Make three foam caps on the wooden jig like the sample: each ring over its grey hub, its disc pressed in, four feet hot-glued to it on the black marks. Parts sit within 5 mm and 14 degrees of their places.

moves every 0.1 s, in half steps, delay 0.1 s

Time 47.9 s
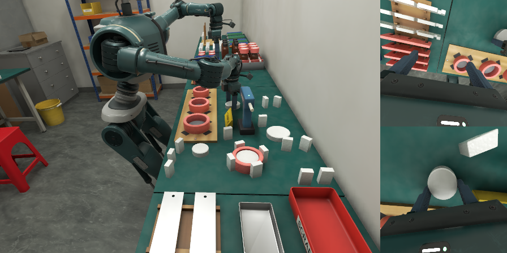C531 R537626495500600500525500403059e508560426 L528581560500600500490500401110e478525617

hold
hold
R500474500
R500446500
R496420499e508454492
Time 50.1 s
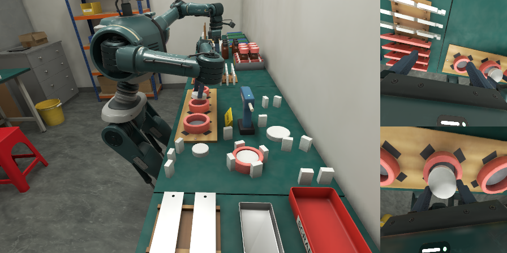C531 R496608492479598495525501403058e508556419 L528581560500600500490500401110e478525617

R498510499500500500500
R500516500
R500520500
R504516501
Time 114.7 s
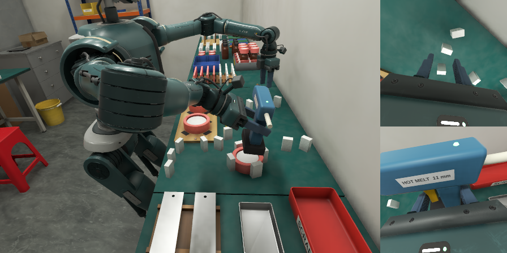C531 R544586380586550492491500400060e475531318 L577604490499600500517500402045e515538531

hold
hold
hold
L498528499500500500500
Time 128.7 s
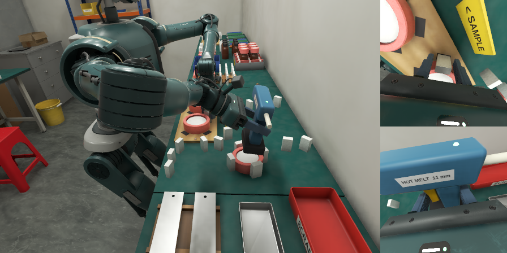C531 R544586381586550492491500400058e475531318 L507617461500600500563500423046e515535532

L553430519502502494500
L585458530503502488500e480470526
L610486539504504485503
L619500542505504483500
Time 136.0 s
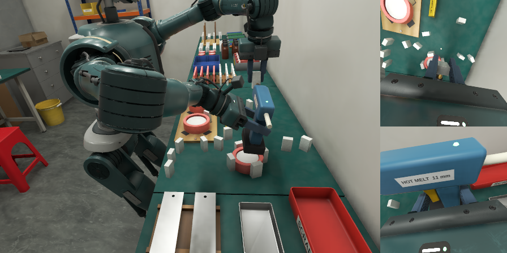C531 R544586381586550492491500400052e475531318 L544568418502599516600500490024e516515480

R498498501499500502490
R499498502500500500490
R500498500500500500490
hold
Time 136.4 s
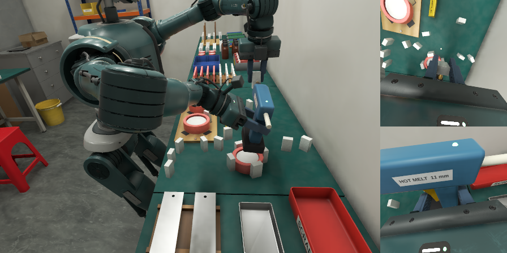C531 R544586381586550492491500400052e475531318 L544568418502599516600500490024e516515480

hold
hold
R499498502501500498508
hold
R500498500500500500508
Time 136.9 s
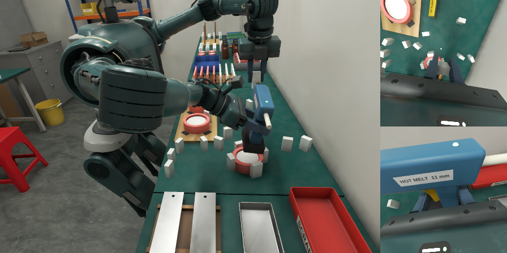C531 R544586381586550492491500400053e475531318 L544568418502599516600500490024e516515480

hold
R498498499500500500508
hold
R499498502500500500508
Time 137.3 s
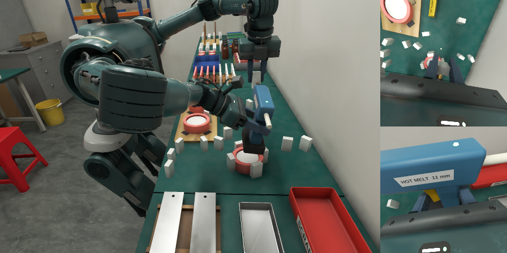C531 R544586380586550492491500400056e475531318 L544568418502599516600500490024e516515480

hold
R500498500502500501508
R498498499
R498496499500500500508
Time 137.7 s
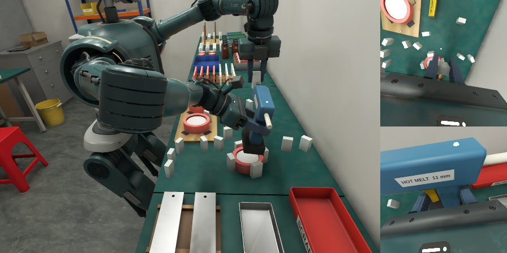C531 R544586380586550492491501400058e475531318 L544568418502599516600500490024e516515480

L501500504
L502500530500496500500
L501504556500486500500e507488556
R499498502 L492512573501462502500
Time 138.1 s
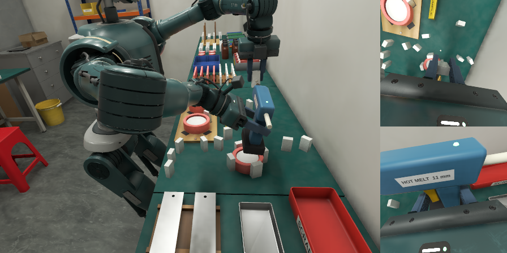C531 R544586380586550492491500400058e475531318 L544568424501599516600499495024e517514487

L480520578501438502500
L476524572503428503500
L475524566503424503500
L474524563503422503500
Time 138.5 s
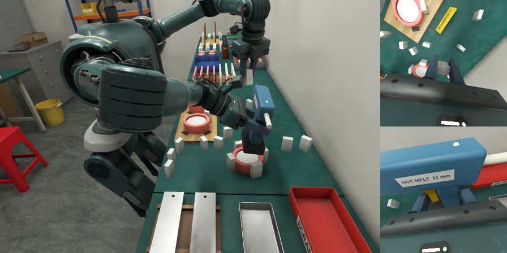C531 R544586381586550492491500400058e475531318 L539573440492598516589500545024e518514502

L474524561503422505500
L474524561503422505500e488500565
L476526562503422505500e481494567
L477524560503424505500e478500571
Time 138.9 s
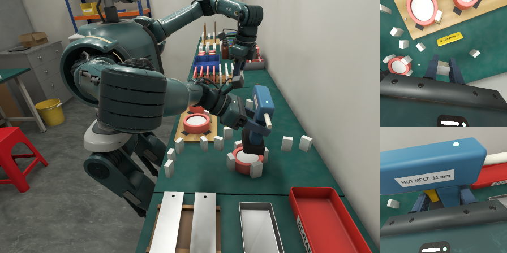C531 R544586381586550492491500400058e475531318 L533579454481598510548500588024e515513518

L476524558501424504500e475504574
L476524558500422506500
L477524558500424506500
L479524559499424504500
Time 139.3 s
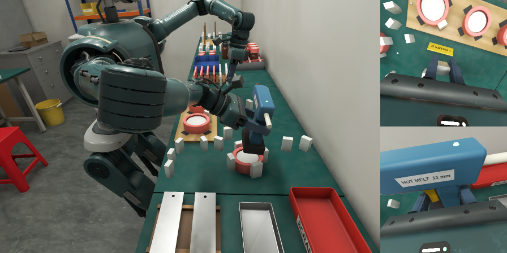C531 R544586381586550492491500400058e475531318 L528585467476597497491500600024e508515535

L481524559499424504500
L481524559498424506500
L479524559498424506500
L481524559497424503500
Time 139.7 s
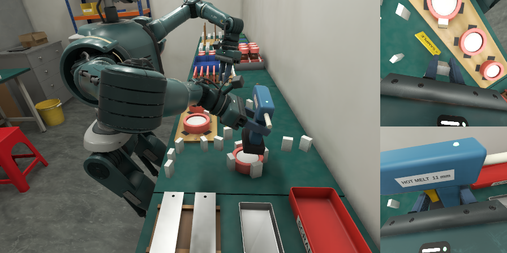C531 R544586381586550492491500400058e475531318 L524590480479596483437500578024e496520552

L481524559497424503500
L483524560497424503500e418554568
L483526562497424503500e412564562
L484526564495424503500e401562555
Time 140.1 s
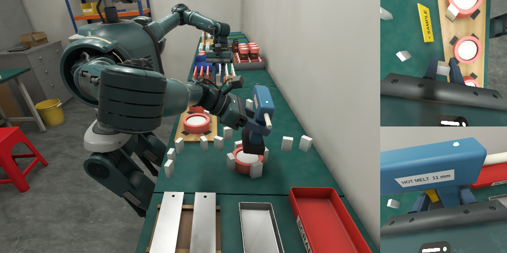C531 R544586381586550492491500400058e475531318 L519596493492595471404500529024e478531567

L485524562495422503500
L484526564495422503500
L484528564496424501500
L484536564498426499500
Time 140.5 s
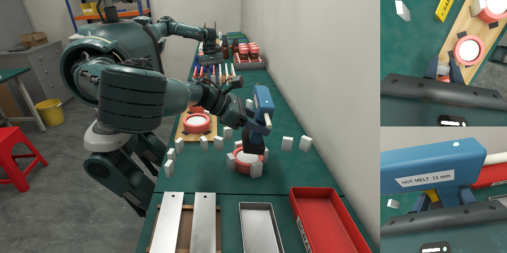C531 R544586381586550492491500400058e475531318 L516601507510594468405500470024e454544575

L487546561498432499500
L490560543498452499500
L494568523500474500500
L500556508500490500500e508484502
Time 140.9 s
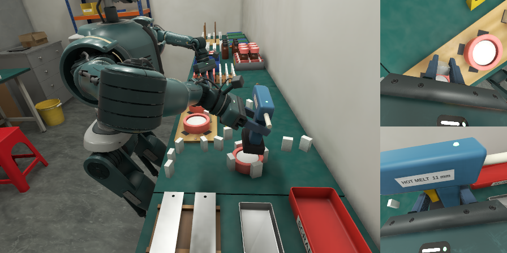C531 R544586381586550492491500400058e475531318 L514614516522594473422500437024e442549575

L501538502
L500530500
L498524499
L498514499
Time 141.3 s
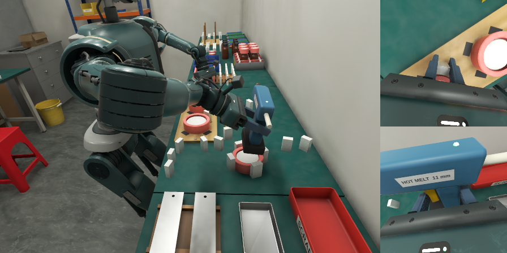C531 R544586381586550492491500400058e475531318 L514621517522594473423500437025e444547575

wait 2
L500500500
L498500501
L493498502
L491498504
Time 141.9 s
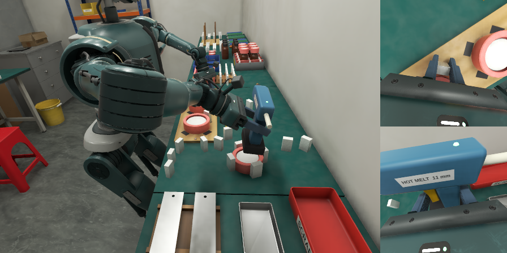C531 R544586381586550492491500400058e475531318 L514621517522594473423500437024e444547575

L492500506
L494500507500502500500
hold
hold
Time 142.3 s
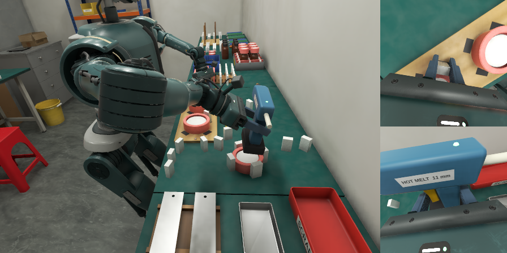C531 R544586381586550492491500400058e475531318 L512621518522594473422500437024e442548575

hold
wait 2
L498500501500500500522
hold
hold
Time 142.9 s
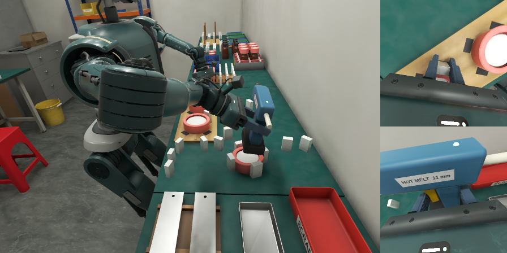C531 R544586381586550492491500400058e475531318 L512621518522594473422500437031e441548575

hold
hold
hold
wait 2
L494474507
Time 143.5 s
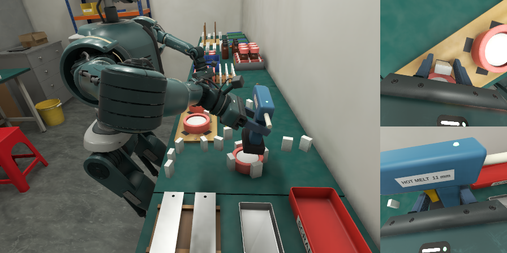C531 R544586381586550492491500400058e475531318 L512621518522594473422500437046e441548575

L488446513
L490426507502504501500
L500424492503508503500
L526450458505514504500
